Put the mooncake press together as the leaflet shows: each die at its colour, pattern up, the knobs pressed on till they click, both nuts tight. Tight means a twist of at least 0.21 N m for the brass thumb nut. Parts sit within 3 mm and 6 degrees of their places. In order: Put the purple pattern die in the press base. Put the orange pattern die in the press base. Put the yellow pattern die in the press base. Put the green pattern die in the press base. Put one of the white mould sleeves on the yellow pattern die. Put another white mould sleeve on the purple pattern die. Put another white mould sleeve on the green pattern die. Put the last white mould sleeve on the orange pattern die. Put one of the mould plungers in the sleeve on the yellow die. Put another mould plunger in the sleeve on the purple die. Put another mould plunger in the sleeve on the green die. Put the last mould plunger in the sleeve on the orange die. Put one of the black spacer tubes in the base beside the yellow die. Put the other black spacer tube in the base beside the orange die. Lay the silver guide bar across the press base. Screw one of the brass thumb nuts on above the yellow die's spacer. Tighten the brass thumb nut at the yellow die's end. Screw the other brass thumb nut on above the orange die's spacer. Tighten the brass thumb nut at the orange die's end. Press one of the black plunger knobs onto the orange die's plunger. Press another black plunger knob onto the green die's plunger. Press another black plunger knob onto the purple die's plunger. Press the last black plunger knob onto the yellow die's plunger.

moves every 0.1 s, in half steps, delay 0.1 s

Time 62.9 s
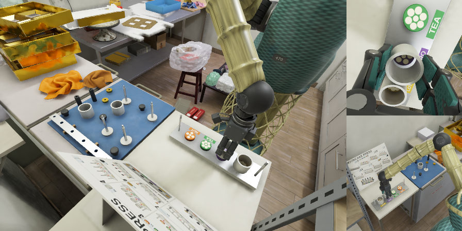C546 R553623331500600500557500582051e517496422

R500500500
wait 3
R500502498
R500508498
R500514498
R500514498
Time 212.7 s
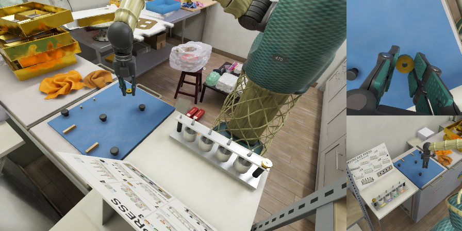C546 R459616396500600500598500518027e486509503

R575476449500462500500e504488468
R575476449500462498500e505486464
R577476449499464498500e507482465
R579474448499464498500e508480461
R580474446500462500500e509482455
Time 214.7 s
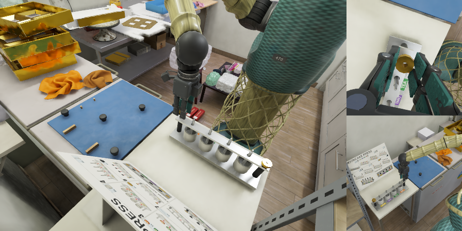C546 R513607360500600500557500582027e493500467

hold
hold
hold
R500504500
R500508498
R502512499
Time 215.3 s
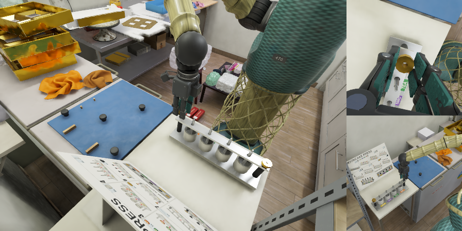C546 R512608360500600500557500582027e493500466

R502514499
hold
hold
hold
hold
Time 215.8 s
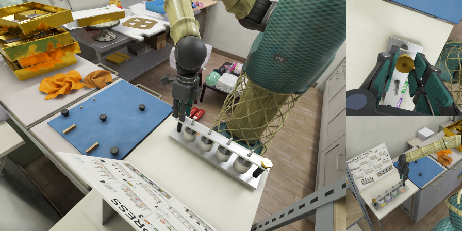C546 R513610360500600500557500582027e493501466

hold
R502500499
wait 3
R502508500
R502514500500506500500
R502512500500542500500e504498493
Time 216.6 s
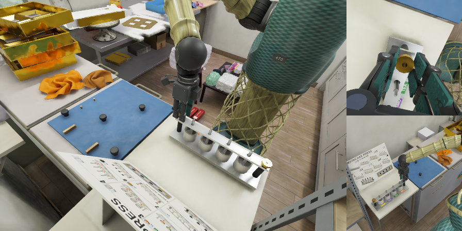C546 R513612360500600500559500581027e493501465

R502504499500580500500e515478489
R502504499500598500500e520470486
R502504500500600502500
R504504501500602502500e528462480
R504504501500602502500
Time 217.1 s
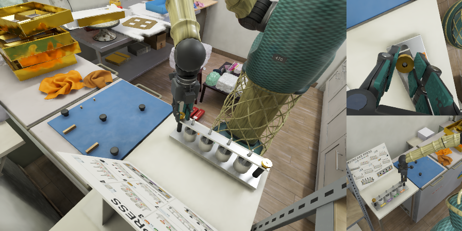C546 R512612359500600500600500510027e498493462

R504504501502602500500e533462475
R504504501502602500500
R506502501502602500500e538460472
R506502500501602502500
R506502500501602502500e546458466
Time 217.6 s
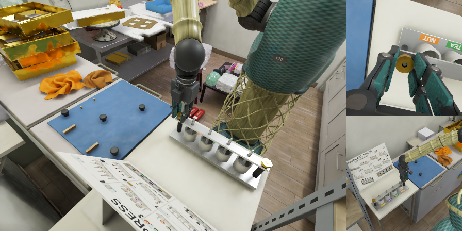C546 R512612360500600500567500426027e508482455

R506502500501602502500
R506502500502602500500
R506502500500602500500e556462458
R507502498501602502500e558464459
R507502498502602500500
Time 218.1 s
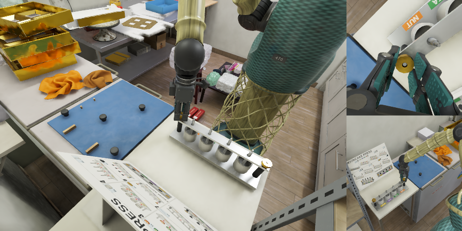C546 R512612360500600500479500402027e522471446

R507502498500602500500
R505500495500602500500e565472452
R505500495501602502500e565476452
R505500495501596502500
R503500495500562500500
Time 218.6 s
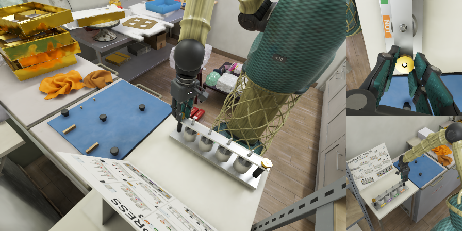C546 R513612360500600501409500457027e538464434

hold
hold
R503500495500500500513
hold
hold
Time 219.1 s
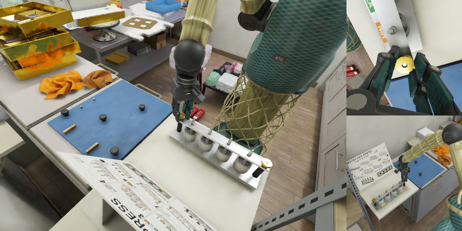C546 R513612359500600501406500467040e541464432

hold
R500500502498494500500
R500500500498456500500
R500500500500416500500e443518539
R500500500500398500500
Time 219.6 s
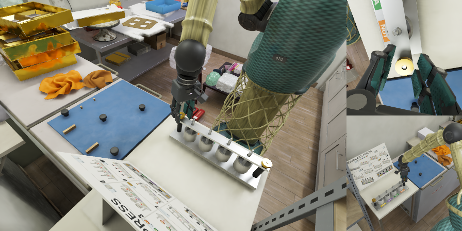C546 R513612359500600500421500439040e535466437

R498502501500394498500e430530549
R500500500500394498500
R502500499500394498500e433538545
R502500499500394500500
R500502500499394498500e438542540
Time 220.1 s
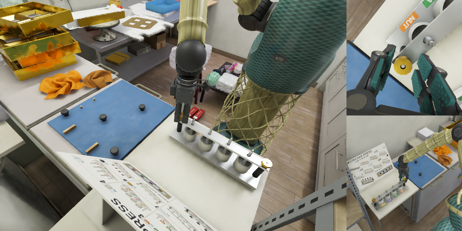C546 R513612359499600501508501400040e518474448

R502500500499396498500e440546541
R500500500500396498500
R502500500500394500500e453546532
R502500499500392500500
R502500499500394498500e458546527
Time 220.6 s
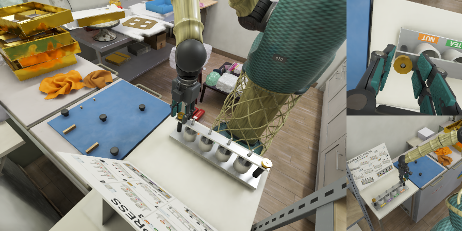C546 R513612359499600500588501452040e504486458

R502500499500394498500
R500500500499394498500e465544524
R500500500499394498500e468544523
R502500500500396500500e470542519
R502500500500394500500
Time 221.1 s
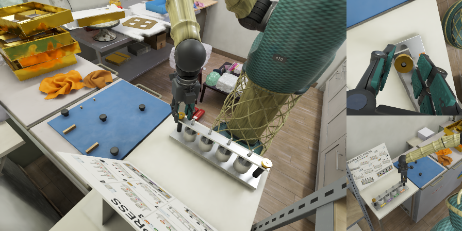C546 R513612360500600500588500547040e495498464

R502502499500394498500
R500500498500394498500e480536514
R502500499498394500500
R500500500498394500500e482532514
R502500500500394498500
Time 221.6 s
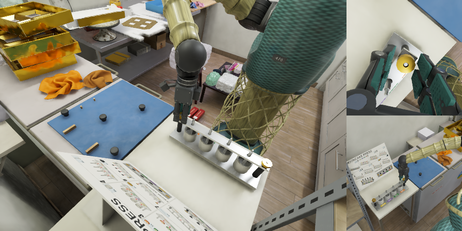C546 R513612359500600500509500600040e490507467

R502500500500394498500e484532508
R500500498500394500500
R500500500498394500500e487528509
R502500500500394498500
R502500500500394498500e487530509
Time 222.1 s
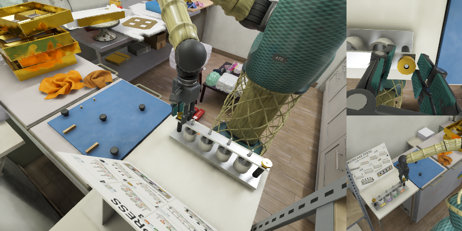C546 R513613360500600500422500562040e486514469

R500498498500394500500
R500502500500402500500e490524508
R502500499500438500500
R502500500500478498500
hold
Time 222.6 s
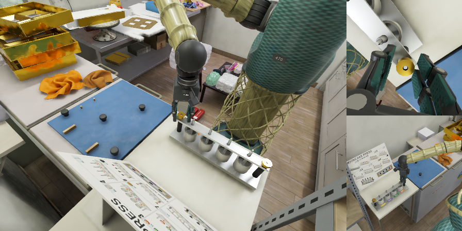C546 R513612359500600500400500500040e484519470

hold
R500500500500500502460
hold
R502500499500500500500
hold
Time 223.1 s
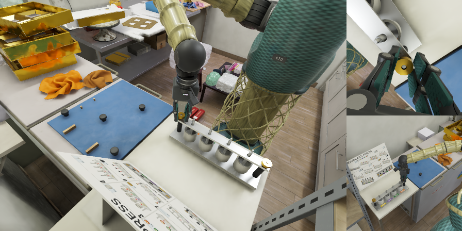C546 R512613360500600500400500500025e484519470

R505498497500508500500
R505498497500544500500
R505498497500584500500e508482494
R507498498500604500500
R507498498500608502500e510478494
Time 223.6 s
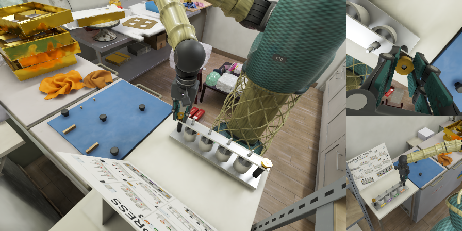C546 R512613360500600500413500549025e486515470

R507498498500608502500
R507498498500608500500e511476490
R507498498500608500500
R507498496500606500500e513472489
R507498496500608500500e516474487
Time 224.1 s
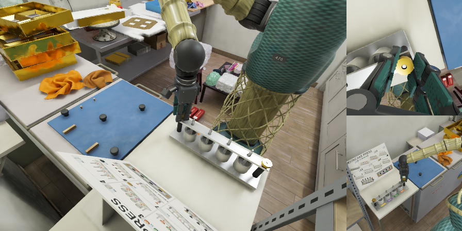C546 R512613360500600500493500600025e489508468

R507498496500608500500
R507498496500608502500e518468486
R505498495501608502500
R505498495500608500500e520466484
R505498495500606500500
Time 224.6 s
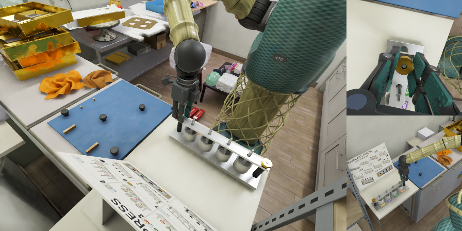C546 R512613360500600500580500561025e493500464

R505498495500608500500e525464482
R505498495500608502500
R505498497500608502500e530460479
R505498497500608502500
R505496497500608502500e537456474
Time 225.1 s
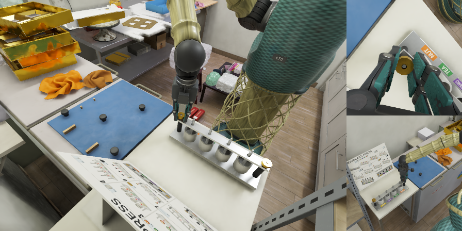C546 R512613360500600500594500467025e501489459

R505496497500608502500
R503496497501608502500e548454466
R503496497501608502500
R503496497501608502500e555452462
R503496497501608502500
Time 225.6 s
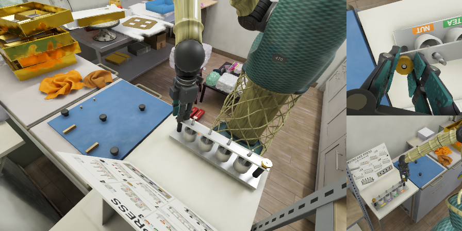C546 R513613360501600500524499403024e513478452

R503496497501608502500e564456456
R503496497501608502500
R503496497501608502500e567462453
R502496499503608503500
R502494499503608503500e572468450
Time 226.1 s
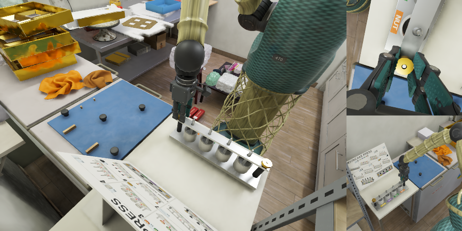C546 R513613360501600499432500427024e529468440

R502494499501600502500
R502494499502562500500
R502494499502524500500
hold
R502494499500500500500
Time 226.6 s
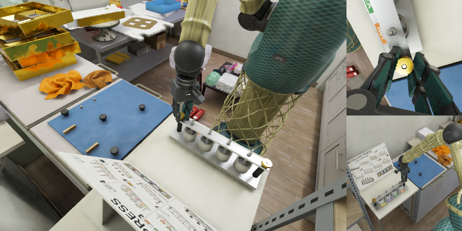C546 R513613360500600500406500467024e538465434

hold
R502494499500500500516
hold
hold
hold
R500502500500492500500
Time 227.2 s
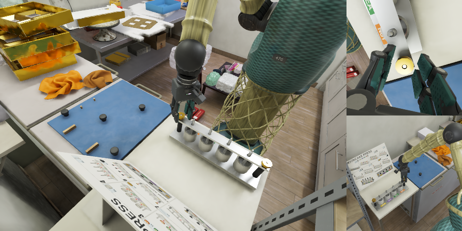C546 R513612359500600500406500467041e539464434

R500500500500454500500
R502500500500414500500e443520537
R500500500500396498500
R498500500500394498500e431534547
R500500498500394498500
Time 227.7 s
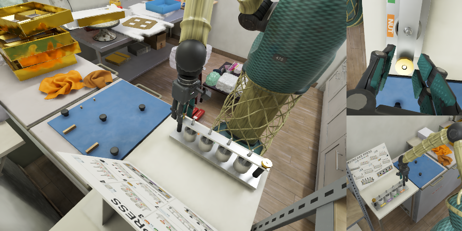C546 R513612359500600500443500418041e525470443

R502500499500394500500e436540544
R502500500498392500500
R500502502500392498500
R500500500500392498500e446546536
R502500499500394498500
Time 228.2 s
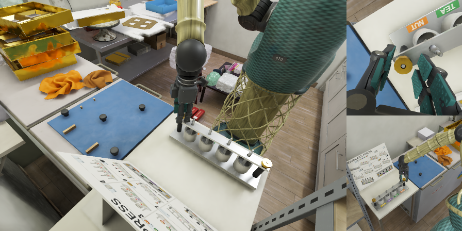C546 R513612360500600500539500408041e510481454

R502500499500394498500e451548533
R502500499499394498500
R500502500499394498500e460546527
R500500500500392500500
R502500500500392500500e468542521
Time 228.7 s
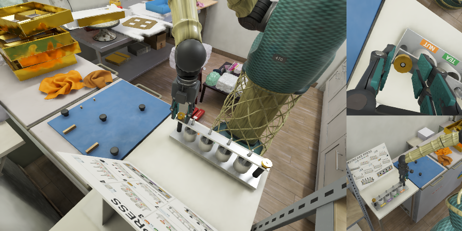C546 R513613360500600500598500482041e499492461

R502498499500394500500
R502502500500394498500e473542518
R502500499500392498500
R500502500499392498500e477538517
R502500499499392498500e478536515
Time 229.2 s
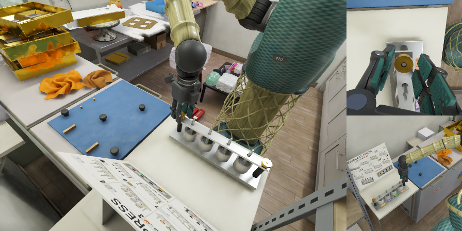C546 R513612359500600500568500574041e492503466

R502500500500394500500
R500500498500394500500e483532510
R500500498500392500500
R502500500500392498500e485530511
R502498500500392498500
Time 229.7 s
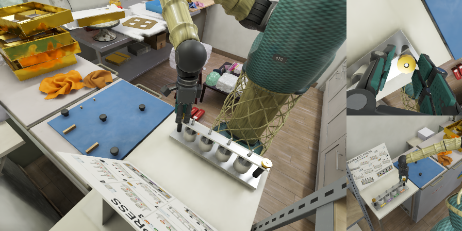C546 R513613359500600500475500597041e487511468

R502500500500394498500e487528509
R500500498499396498500
R500500498499400498500e490524508
R500502500500422500500
R502504500500448500500
